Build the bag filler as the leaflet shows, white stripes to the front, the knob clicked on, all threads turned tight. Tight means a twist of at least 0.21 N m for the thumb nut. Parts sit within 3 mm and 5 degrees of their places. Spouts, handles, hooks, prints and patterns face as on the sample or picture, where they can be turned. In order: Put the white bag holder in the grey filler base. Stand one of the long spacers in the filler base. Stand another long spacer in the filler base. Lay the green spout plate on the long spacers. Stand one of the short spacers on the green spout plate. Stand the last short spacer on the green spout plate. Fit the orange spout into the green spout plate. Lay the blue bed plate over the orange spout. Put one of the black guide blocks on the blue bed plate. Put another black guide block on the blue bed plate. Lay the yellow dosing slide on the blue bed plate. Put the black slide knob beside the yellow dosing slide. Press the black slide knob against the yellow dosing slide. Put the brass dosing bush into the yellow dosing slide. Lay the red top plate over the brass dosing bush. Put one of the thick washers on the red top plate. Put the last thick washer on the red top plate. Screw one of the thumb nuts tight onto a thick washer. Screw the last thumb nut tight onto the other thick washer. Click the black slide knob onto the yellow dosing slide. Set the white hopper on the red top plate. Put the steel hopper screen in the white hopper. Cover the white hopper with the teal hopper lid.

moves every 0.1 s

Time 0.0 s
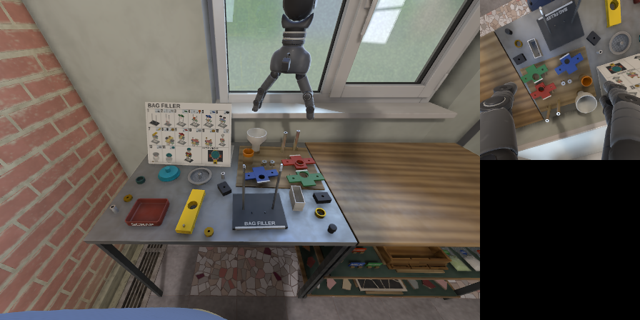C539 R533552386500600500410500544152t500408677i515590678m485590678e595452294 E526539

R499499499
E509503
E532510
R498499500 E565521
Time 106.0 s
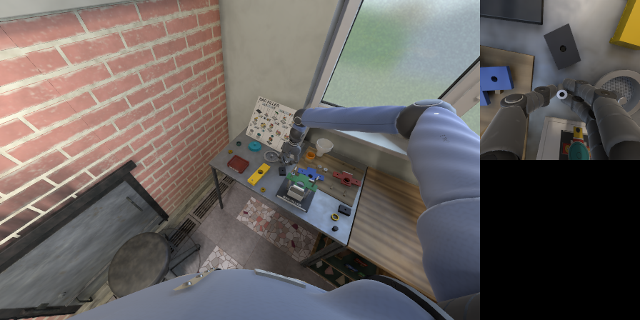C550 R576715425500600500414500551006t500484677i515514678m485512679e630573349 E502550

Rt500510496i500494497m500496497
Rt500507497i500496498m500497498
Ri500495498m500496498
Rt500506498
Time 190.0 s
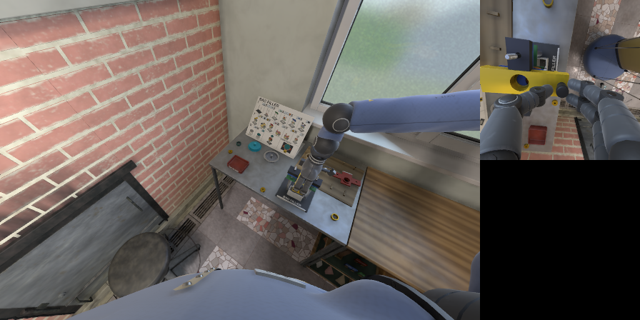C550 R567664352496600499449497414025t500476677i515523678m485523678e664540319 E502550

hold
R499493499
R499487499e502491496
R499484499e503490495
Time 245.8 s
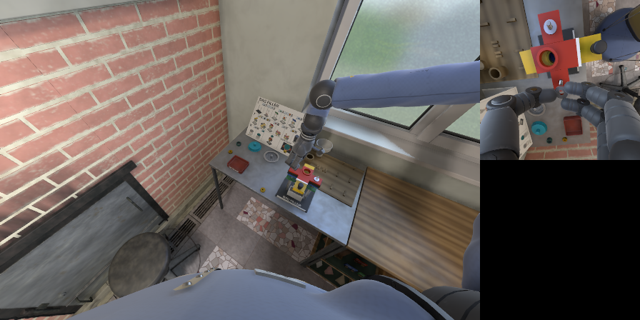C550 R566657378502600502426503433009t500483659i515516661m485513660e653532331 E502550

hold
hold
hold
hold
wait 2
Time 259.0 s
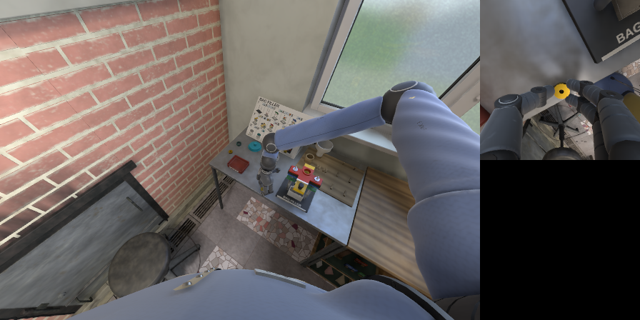C550 R531715376500600500533500406019t500479675i515521677m485521677e617564359 E502550

R499466499500487500500e502472501
R499456499500482500500
R500449499500478499500
R502445499500476499500
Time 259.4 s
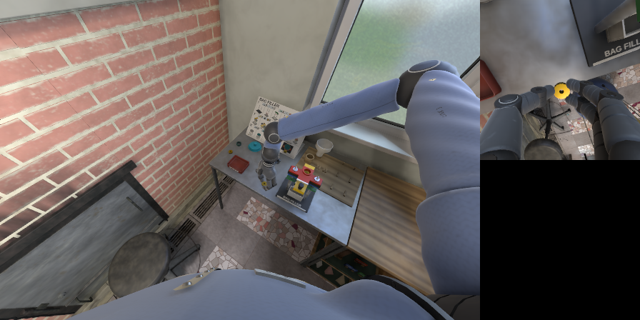C550 R531699376500600500552500415019t500479675i515521677m485521677e618549358 E502550

R503445498499475499500e508455494
R508445496499474499500e512455490
R514447495499473499500e518457485
R523452492499472500500e526461478
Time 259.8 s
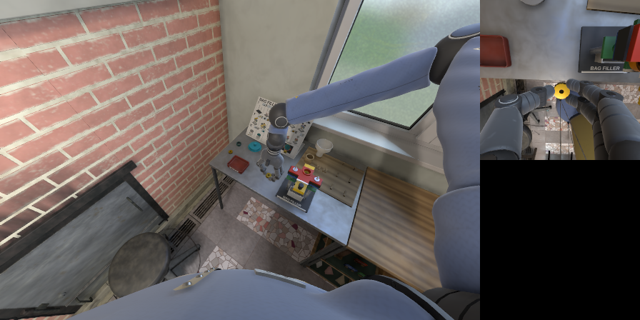C550 R534677376500600501580500440019t500479675i515521677m485521677e624531354 E502550

R529455491500471500500
R535460489500472499500
R539466488499473499500e543493466
R544472487499474499500e548499461
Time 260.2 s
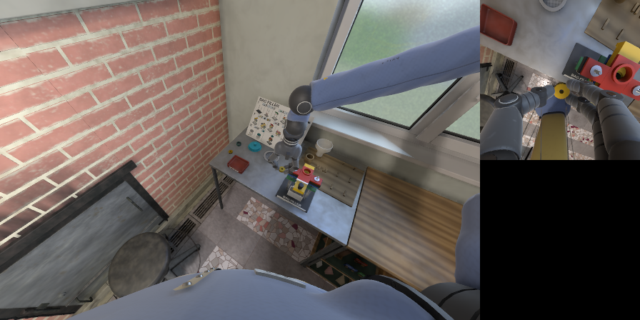C550 R550657371500600501598500482019t500479675i515520677m485521677e639519341 E502550

R548478486499475499500
R548479485500476499500
R548481484500475499500
R549484485500474499500e538497453
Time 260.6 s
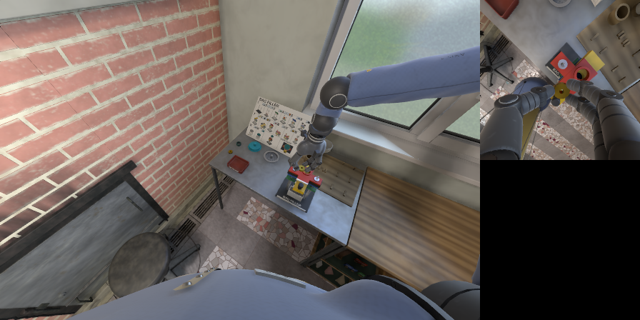C550 R570649365500600501598500519019t500479675i515520677m485521677e657517322 E502550

R549488486499473498500
R542496487499473498500
R533504489500475499500
R519510493500482499500
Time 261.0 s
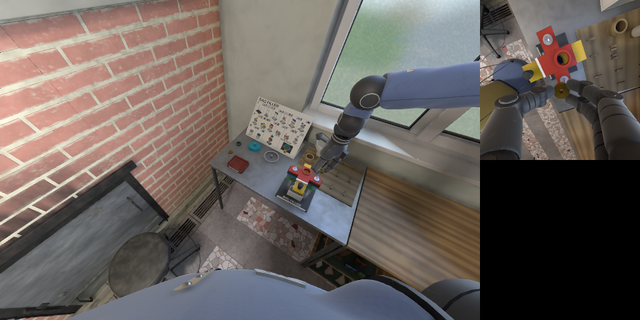C550 R587647361500600501586499551019t500479675i515520677m485521677e670518305 E502550

R508512497500489499500
R500507499500494499500
R498501499500498499500
hold
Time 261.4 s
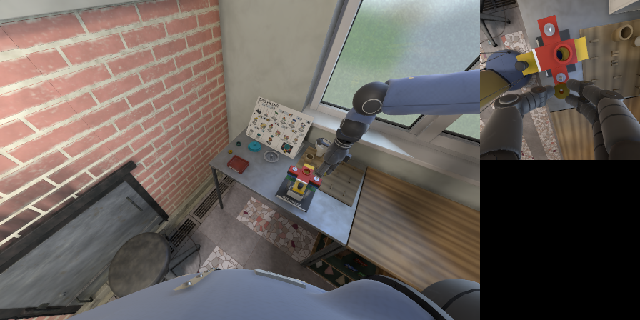C550 R590651359501600501577499563019t500479675i515520677m485521677e670520304 E502550

hold
hold
hold
hold
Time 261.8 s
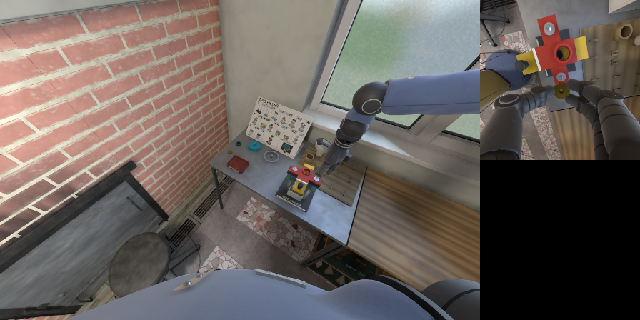C550 R590651359501600501578499563019t500479675i515520677m485521677e670520305 E502550

hold
hold
R499499499
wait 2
R497502501
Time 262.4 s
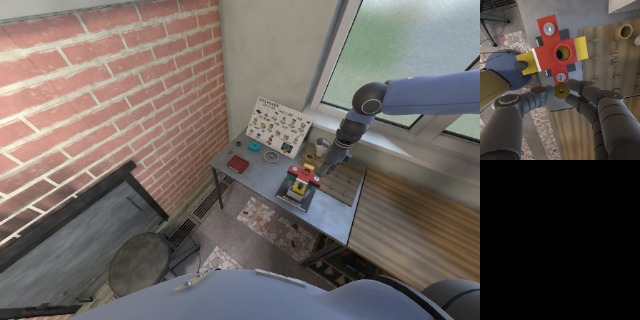C550 R590651359501600501578499563019t500479675i515520677m485521677e670520305 E502550

R496506502501500501500e502511500
R495510503e505517499
R496511502502500501500e504519499
R497509501e503513499
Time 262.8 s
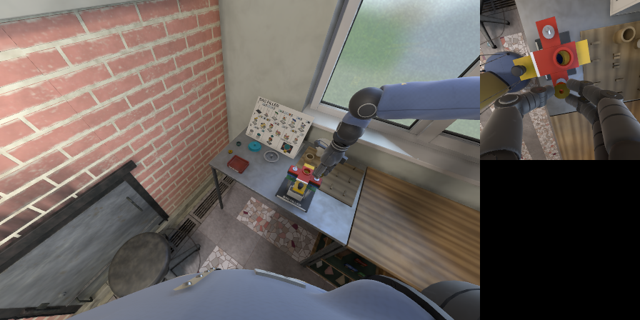C550 R589656361500600502578498563019t500479675i515520677m485521677e671525306 E502550

R499506500e503508498
R499505499
R498503499
R498503499
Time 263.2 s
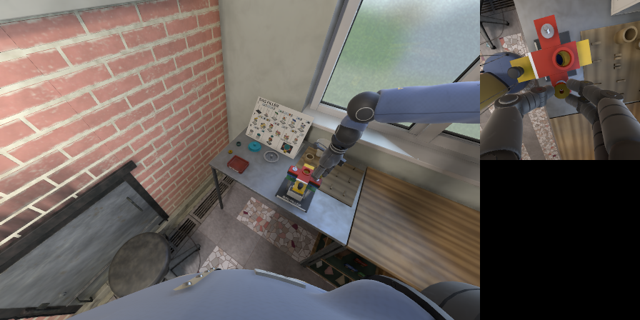C550 R589658361500600503578498563019t500479675i515520677m485521677e671527306 E502550

R499502499
R499501499
hold
hold
hold
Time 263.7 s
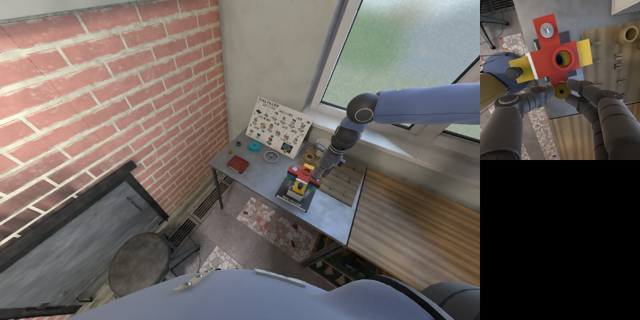C550 R589660361500600503578498563019t500479675i515520677m485521677e671528307 E502550

R499501499
R499504499
R499506499
R499505499
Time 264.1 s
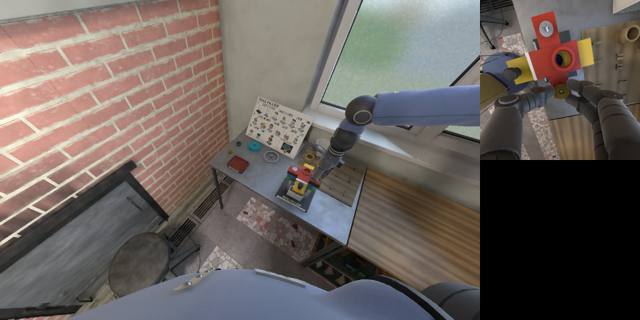C550 R589662361500600503578498563019t500479675i515520677m485521677e671529307 E502550

hold
hold
hold
R498500499500520500500t500510497i500491498m500493499
R498500500499539500500e499503503
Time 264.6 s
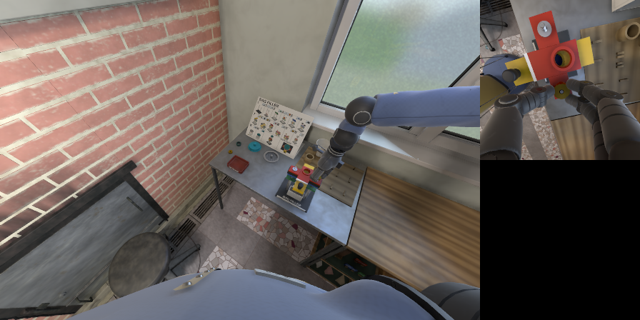C550 R589662361500600503584498555019t500479675i515520677m485521677e671530308 E502550

R498500501499548500500
R499500501499550500500
R499500500500551501500t500511496i500491496m500492497e501505499
R499500500500551501500
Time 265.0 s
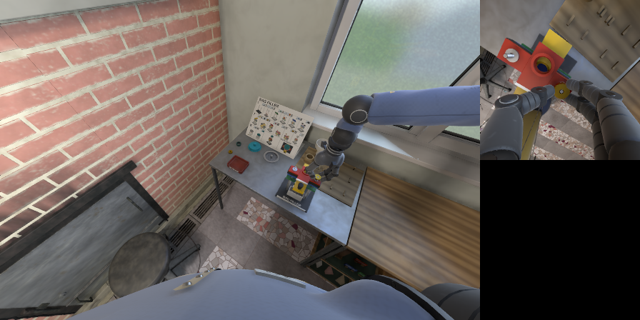C550 R589662362501600501599499487019t500479675i515520677m485521677e670531309 E502550

R500500500500550501500
R500500500500551501500e503507497
R500499500500550501500
R500499500500550501500
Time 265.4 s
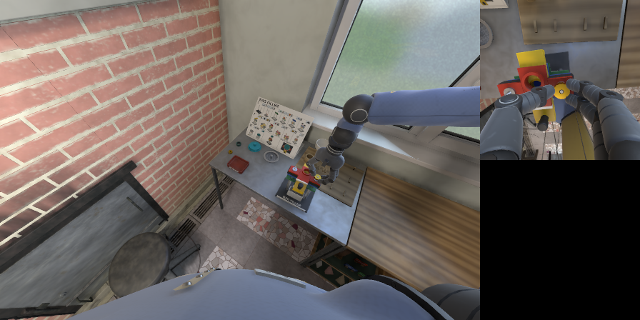C550 R589662362500600500565500424019t500479675i515520677m485521677e671533308 E502550

R500500499500550500500e504506496
R500499499500550500500
R500499499500550500500e501504498
R500499499500550500500
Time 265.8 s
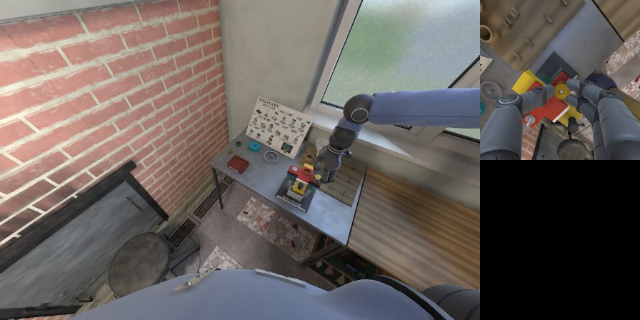C550 R590662362500600500508500400019t500479675i515520677m485520677e671535308 E502550

R500499498500550500500
R500499498500549500500e505505495
R500499498500549500500
R499499498500550500500e502504497
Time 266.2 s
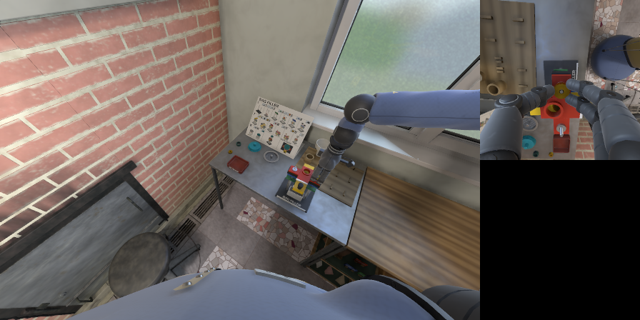C550 R590662362500600500432500427019t500479675i515520676m485520677e672537307 E502550

R499499497500550500500
R499499497500550500500e502505497
R499499497500549500500
R498499497500550500500e504504496
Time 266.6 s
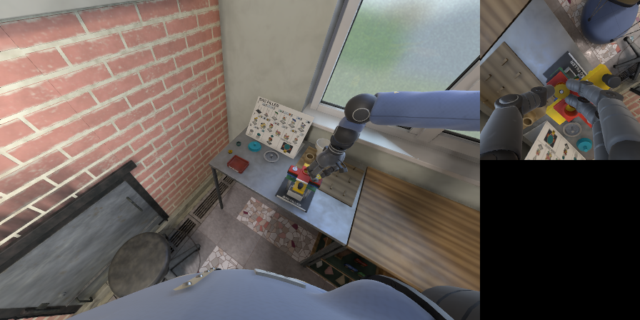C550 R590662362500600500402500481019t500479675i515520676m485520677e673538306 E502550

R498499497501550500500
R498499498500549500500e503503497
R498499498500549500500
R497499498500548500500
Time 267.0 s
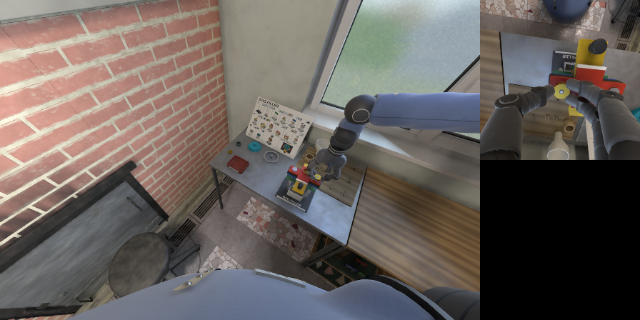C550 R590662361500600500419500559019t500479675i515520676m485520677e673539306 E502550

R497499498500548500500e503504497
R497499498500548501500
R497499498500548501500
R497499499500548500500i500492498m500492498e502505498
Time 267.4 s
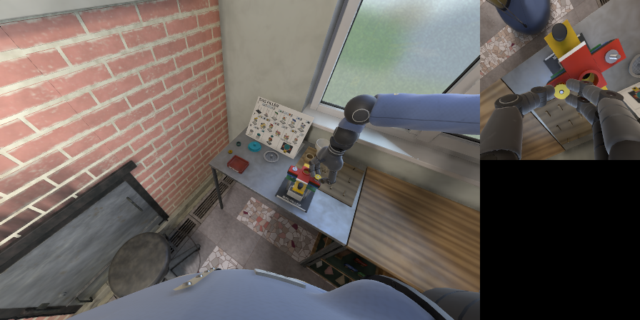C550 R590662361500600500477500597019t500479675i515520676m485521677e673541305 E502550

R497499499500548500500
R497499499501539500500t500506498i500495499m500496499e500502499
R498499499501520500500t500501500i500499500m500499500
R498499499500506500500t500499500i500501500m500501500
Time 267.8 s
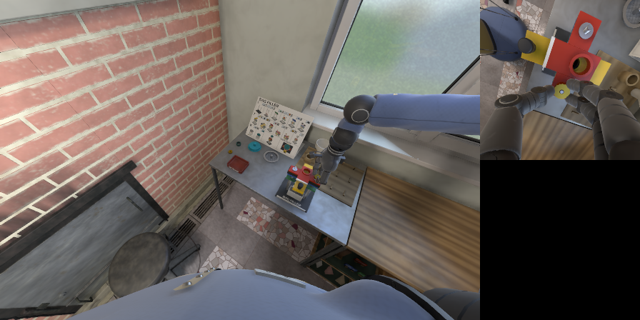C550 R589662361500600500528500596019t500479675i515521677m485521677e673541306 E502550

Rt500497500i500502500m500502500
Rt500498500
R499499499
R499498499500491500500m500500499
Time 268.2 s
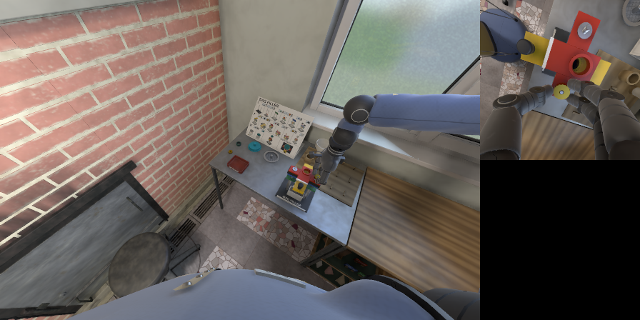C550 R589662361500600500529500596024t500476675i515523677m485524678e673541306 E502550

R500498499500472500500
R501499499500456500500e501500497
R501499499500451500500i500500499
R500498500500451500500e501497498
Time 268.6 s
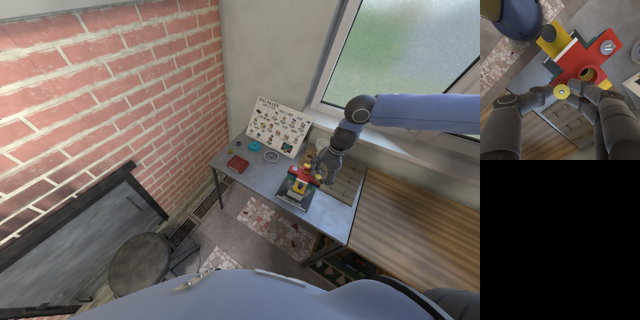C550 R590662361500600500476500597024t500476675i515523677m485523677e673541305 E502550

R500498500500451499500
R500499500500451499500e500498500
R499499500500450500500
R499498500500450500500e501497498
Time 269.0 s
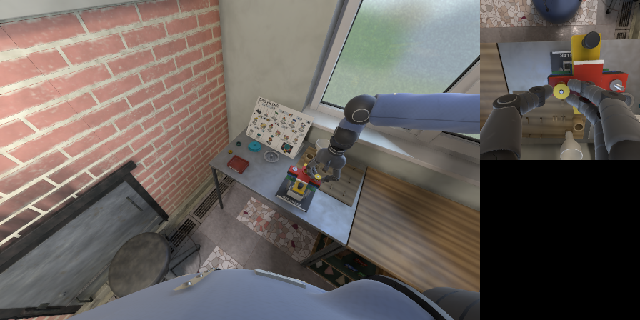C550 R590662361500600500418500557025t500476675i515523676m485523677e673540306 E502550

R500499500500450500500
R499499500500450499500e501495500
R498498500500451499500i500500501m500501501
R498498501501451500500
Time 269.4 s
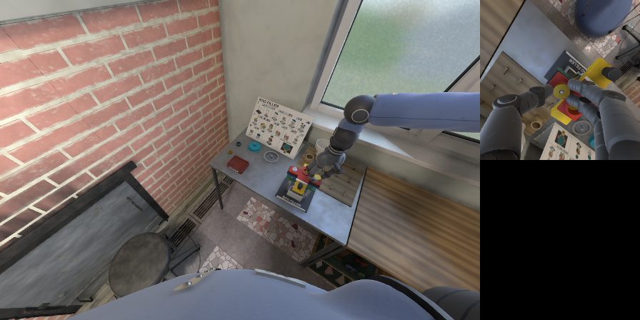C550 R590663362500600500401500488025t500476675i515523676m485523677e672538307 E502550

R498499500500451500500t500499500i500501501e500498499
R498498500500451500500
R498498500500451499500
R498499500500451499500t500499500i500501500m500501500e500497501
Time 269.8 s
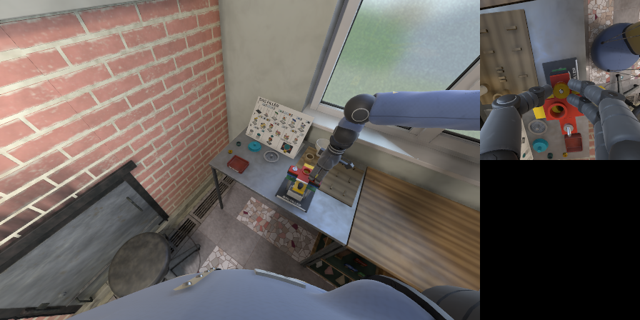C550 R590662362500600500433500425026t500475675i515524677m485524678e672537307 E502550

R497499499500451500500t500498500i500502500
R497498499500450500500t500498501e499496500
R498499499500451500500
R498498499500451500500t500499501i500501501e499497500
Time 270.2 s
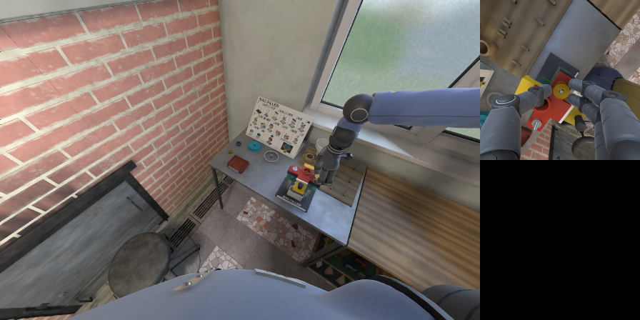C550 R589662362500600500499500400030t500473676i515525677m485525678e671534308 E502550

R498498498500451500500
R498499498501450500500m500501500e500496499
R498499498501451500500
R498498498500451499500
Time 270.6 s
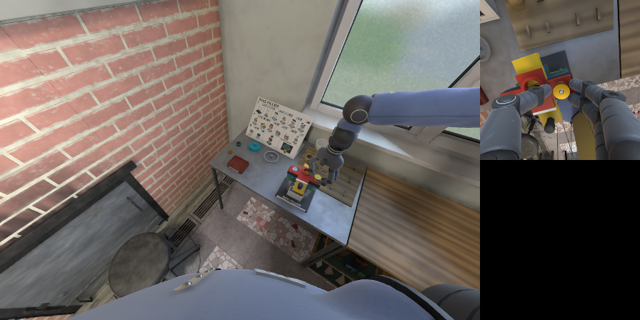C550 R589663362500600500559500419031t500473677i515526678m485526678e671533308 E502550

R498499498500451499500e500498500
R498499498500451500500
R498499497500450500500e499497499
R499499497500451500500
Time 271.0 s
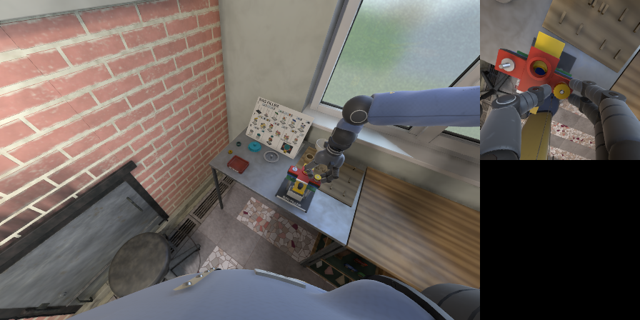C550 R589663362500600500598500478031t500473677i515526678m485526678e670531309 E502550

R499498498500451500500
R500498498500451499500e499496500
R500499498500451499500
R499498498500457500500t500505500i500494500m500496501
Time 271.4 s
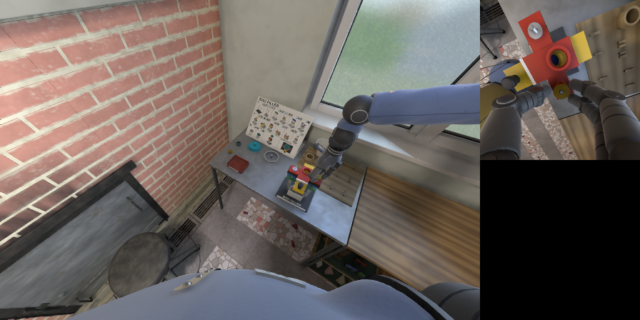C550 R589662361500600500587500549031t500473677i515526678m485526678e669529309 E502550

R499498498500475500500
Rt500505500i500494500m500495500
R499499499t500505500i500499500m500494500
Rt500505500m500494499
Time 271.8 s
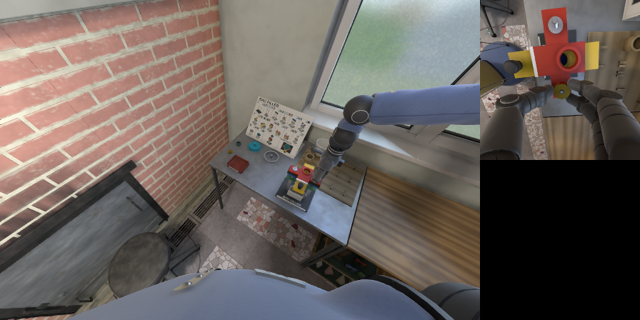C550 R589662361500600500568500573021t500478677i515522679m485522679e670529309 E502550

R499499499500500500500t500501499i500496498m500498499
Rt500506497i500491497m500495498
Rt500511495i500488496m500491496
Rt500513495m500490496
Rm500491497
Ri500489496
Rt500513495m500491497
Ri500488496
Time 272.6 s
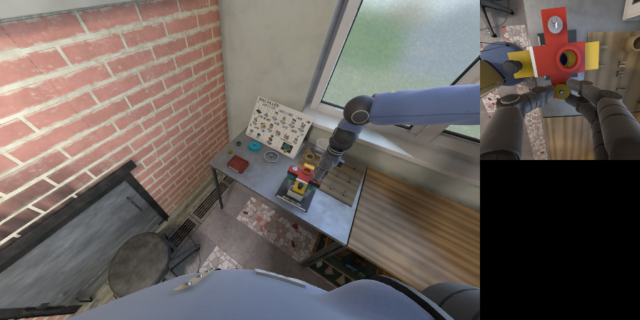C550 R589662361500600500568500573019t500479676i515521678m485520678e670529309 E502550

R498498499500506500500m500490497e500499500
R498498499500524500500t500514495
R498498500500541500500
R498498500500548500500e501506499
